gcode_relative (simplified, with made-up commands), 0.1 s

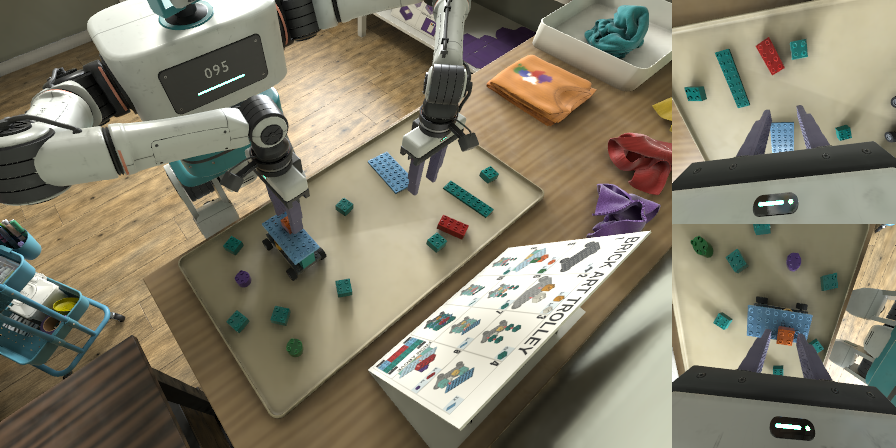R 375 -12 121, 0 0 -100, -100 -8 0, 48. L 453 291 94, 0 0 -100, 7 -100 0, 48. Base. Camera 804 -149 761, -47 27 -84, 56 83 -5

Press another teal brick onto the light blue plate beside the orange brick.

T1 G91 G1 X14.9 Y-9.0 Z4.5 A0.0 B-0.1 C2.5 S48.3
T2 G91 G1 X3.7 Y17.1 Z-1.6 A0.0 B0.0 C-0.8 S47.6
